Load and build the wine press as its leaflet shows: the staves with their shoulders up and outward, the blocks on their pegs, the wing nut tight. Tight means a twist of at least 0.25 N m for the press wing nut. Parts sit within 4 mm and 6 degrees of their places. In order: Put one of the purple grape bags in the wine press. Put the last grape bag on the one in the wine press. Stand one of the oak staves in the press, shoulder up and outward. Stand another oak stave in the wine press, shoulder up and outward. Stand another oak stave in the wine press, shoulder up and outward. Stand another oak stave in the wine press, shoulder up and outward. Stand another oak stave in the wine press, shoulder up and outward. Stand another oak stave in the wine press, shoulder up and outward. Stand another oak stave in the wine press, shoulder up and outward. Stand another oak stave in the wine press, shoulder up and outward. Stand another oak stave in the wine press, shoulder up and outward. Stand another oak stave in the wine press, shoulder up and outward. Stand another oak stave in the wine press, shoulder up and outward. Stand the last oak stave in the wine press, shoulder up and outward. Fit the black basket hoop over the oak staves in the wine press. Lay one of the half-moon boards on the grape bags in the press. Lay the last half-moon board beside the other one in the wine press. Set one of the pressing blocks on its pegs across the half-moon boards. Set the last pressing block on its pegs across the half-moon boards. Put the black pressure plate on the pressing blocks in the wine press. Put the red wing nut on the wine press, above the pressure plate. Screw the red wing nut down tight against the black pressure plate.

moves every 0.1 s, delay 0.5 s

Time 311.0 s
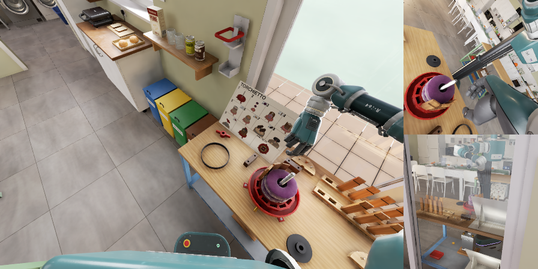C554 R578622323479598504464496407025t515527624i524567625m507567626r490540566l479539560e612557269

R472490518505516523500e500520491
R477486521505518523500e499521490
R482483523504521524500e499522489
R489481525503523525500e500520486
R498480527503525525500e500521484
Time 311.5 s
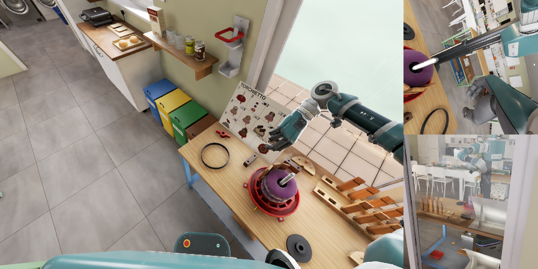C554 R561622330451585518451490413025t515527624i524567625m507567626r490540566l479539560e612566268

R508478529502526524500e499522482
R519479528500528524500e499522480
R530481527499530524500e499520478
R541485525498531523500e499518476
R546492523499532520500e497519476
